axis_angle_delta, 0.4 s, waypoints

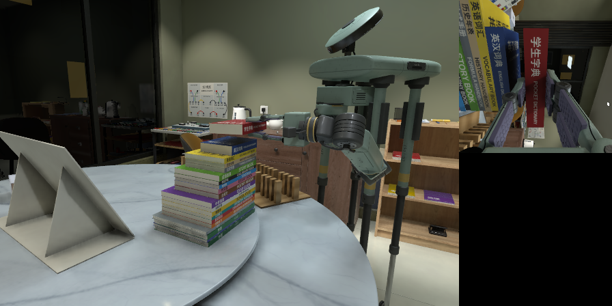R 779 265 283, 54 -84 -3, 2 -2 100, 28. Base. Camera 1203 956 379, -44 -88 -21, -90 45 1

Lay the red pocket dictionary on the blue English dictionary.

position: 0.7 -0.1 -3.0; rotation: -0.77 -0.63 -0.04 1.4; gripper: 3.9
base: 0.0 0.0 0.0
